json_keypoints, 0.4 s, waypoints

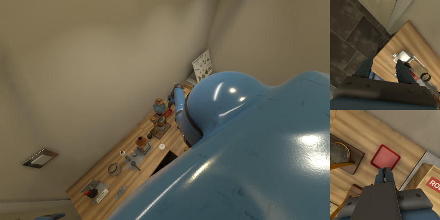R 487 -586 115, 22 20 -95, 69 -72 1, 9. L 372 353 209, 12 5 -99, 58 -82 2, 64. Base. Camera 79 -56 914, 40 -46 -79, -75 -66 0
{"right": {"points": [460.3, -609.7, 229.2, 477.0, -575.4, 114.5, 496.8, -595.9, 114.8]}, "left": {"points": [357.8, 346.0, 328.3, 396.4, 318.2, 210.4, 347.8, 386.8, 208.3]}, "base": [0.0, 0.0, 0.000]}

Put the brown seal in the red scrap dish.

{"right": {"points": [465.9, -606.2, 204.7, 484.0, -574.4, 89.9, 497.9, -588.7, 89.9]}, "left": {"points": [358.0, 345.7, 328.3, 396.6, 318.0, 210.4, 347.9, 386.6, 208.3]}, "base": [-0.1, 0.0, 0.000]}
